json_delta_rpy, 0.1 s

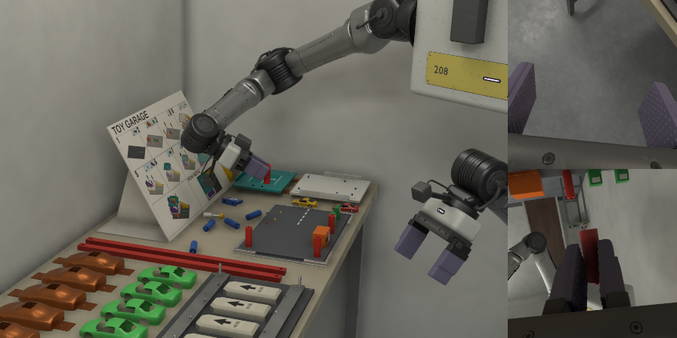R 294 -402 148, -62 60 -50, -70 -71 0, 14. L 466 198 181, 54 -19 -82, -34 -94 0, 94. Base. Camera 1451 893 724, -62 -72 -31, -76 65 2

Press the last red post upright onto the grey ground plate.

{"right": {"position": {"x": 0.4, "y": 0.1, "z": -17.6}, "rotation": {"roll": 0.2, "pitch": 0.1, "yaw": 0.0}, "grip": 0.00}}
